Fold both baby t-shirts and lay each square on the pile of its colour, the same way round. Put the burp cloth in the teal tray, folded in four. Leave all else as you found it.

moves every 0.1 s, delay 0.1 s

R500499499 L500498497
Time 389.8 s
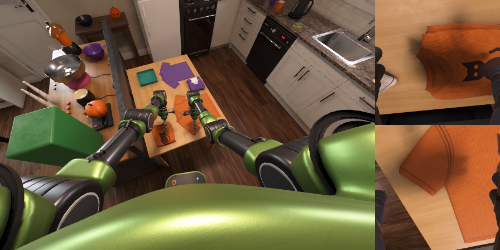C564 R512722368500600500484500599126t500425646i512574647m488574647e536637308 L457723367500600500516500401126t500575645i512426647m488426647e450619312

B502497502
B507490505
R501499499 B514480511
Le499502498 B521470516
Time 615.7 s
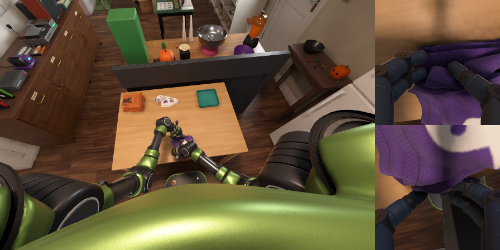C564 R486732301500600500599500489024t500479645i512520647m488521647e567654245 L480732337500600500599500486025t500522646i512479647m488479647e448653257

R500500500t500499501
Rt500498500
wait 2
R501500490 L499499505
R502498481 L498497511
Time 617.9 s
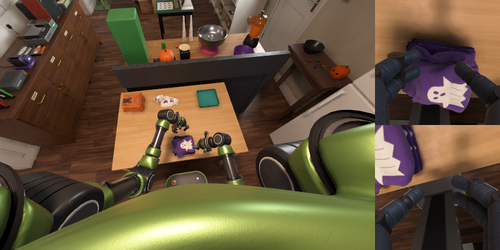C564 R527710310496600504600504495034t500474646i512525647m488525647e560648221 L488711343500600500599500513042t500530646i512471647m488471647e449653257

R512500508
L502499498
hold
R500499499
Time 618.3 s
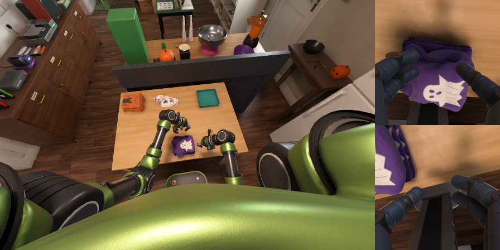C564 R531710313496600505600504496034t500474646i512525647m488526647e555649223 L490710342500600500599500513045t500532646i512469647m488469647e449653257

hold
L500500498
L502500492
L506500484
L510502474
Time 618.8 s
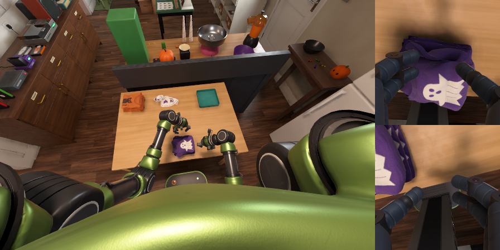C564 R531710313496600505600504496034t500474646i512525647m488526647e556649223 L490711341500600500599500513045t500532646i512469647m488469647e449654256

L513504466
L514508462
L514512462
L512518468
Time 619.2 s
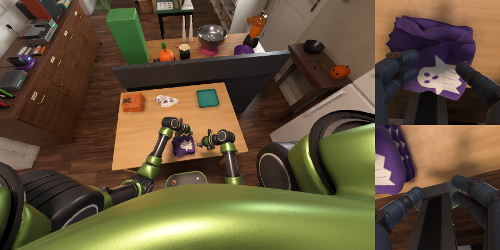C564 R531710313496600505600504496034t500474646i512525647m488526647e556649223 L494712330500600500599500513045t500532646i512469647m488469647e448655248

L509522474
L506522482
L503518488
L502512494
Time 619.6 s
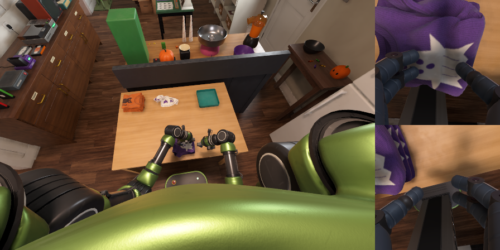C564 R531710313496600505600504496034t500474646i512525647m488526647e556649223 L498720321500600500599500513045t500532646i512469647m488469647e445655241

L500509497
L500509499
L500509499
L500510499
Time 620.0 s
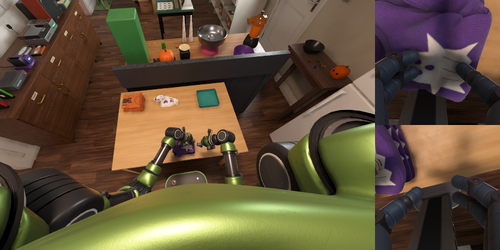C564 R531710313496600505600504496034t500474646i512525647m488526647e556649223 L498723321500600500599500513045t500532646i512469647m488469647e445655241

L500510500
L500510500
L500510499
L500508499
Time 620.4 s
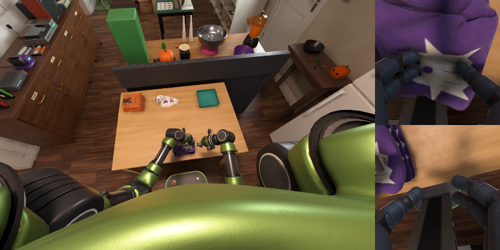C564 R531710313496600505600504496034t500474646i512525647m488526647e556649223 L498727321500600500599500513045t500532646i512469647m488469647e446655241

L500506499
hold
hold
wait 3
L499493499
